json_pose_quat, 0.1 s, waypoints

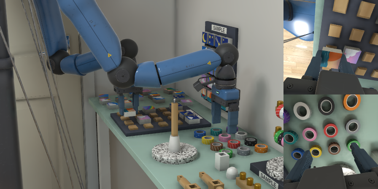R 549 -362 77, 0 0 -100, 0 -100 0, 94. L 323 -68 64, 0 0 -100, 100 -3 0, 41. Base. Camera -149 -1628 568, 31 91 -26, 95 -32 -1
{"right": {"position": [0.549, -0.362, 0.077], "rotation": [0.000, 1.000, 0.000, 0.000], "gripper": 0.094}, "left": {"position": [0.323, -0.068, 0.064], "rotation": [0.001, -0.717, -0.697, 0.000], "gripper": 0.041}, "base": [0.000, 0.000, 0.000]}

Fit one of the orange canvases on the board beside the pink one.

{"right": {"position": [0.549, -0.361, 0.077]}, "left": {"position": [0.323, -0.070, 0.062], "rotation": [-0.001, -0.717, -0.697, 0.001], "gripper": 0.032}}
